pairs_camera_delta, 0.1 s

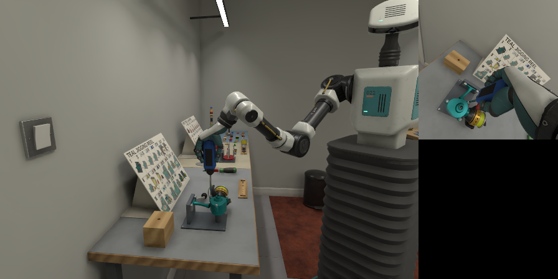R 1 71 877, 3 98 22, -99 0 14, 35, tips 16 23 124, 22 73 125, 4 73 126, -13 73 121, -28 69 109. Base. Camera 1300, -2 -98 -21

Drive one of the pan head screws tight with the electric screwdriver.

position x=+0 y=+4 z=+1 rotation rx=+0.2 ry=+0.0 rz=-0.2 grip=-15 thumb thumb_x=+1 thumb_y=+38 thumb_z=-15 index index_x=-2 index_y=-24 index_z=-7 middle middle_x=+0 middle_y=-13 middle_z=-4 ring ring_x=+1 ring_y=-6 ring_z=-2 little little_x=+0 little_y=+0 little_z=+0 | base forward=+0 left=+0 turn_left=+0.0
